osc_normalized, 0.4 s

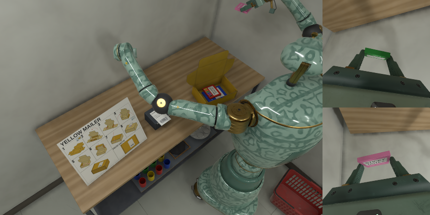R 630 -241 1325, 63 32 -71, -45 89 0, 75. L 656 492 1218, 67 -26 -70, 36 93 0, 63. Base. Camera -287 770 2057, 53 -28 -80, -45 -89 1

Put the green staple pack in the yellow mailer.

[-0.164, 0.091, -0.148, -0.007, 0.020, -0.110, -0.34, -0.084, -0.152, -0.130, -0.001, 0.001, 0.042, -0.12, 0.000, 0.000, 0.000]
